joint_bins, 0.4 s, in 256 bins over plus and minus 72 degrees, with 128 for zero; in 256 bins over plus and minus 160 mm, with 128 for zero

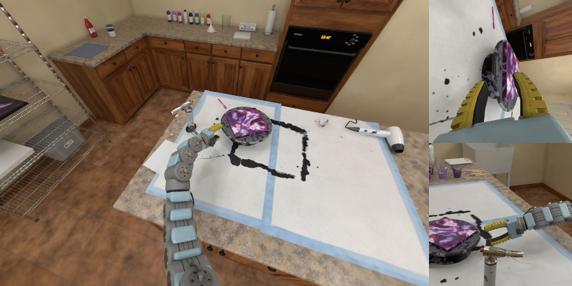R joints -10 12 -15 17 -73 -19 138, 858 175 1031, 88 -31 -37, 35 -12 93, 52. Torso joints 322. Camera 293 23 1666, 60 18 -78, 30 -96 0

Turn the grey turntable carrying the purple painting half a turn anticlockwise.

126 129 129 127 127 127 133 141 128
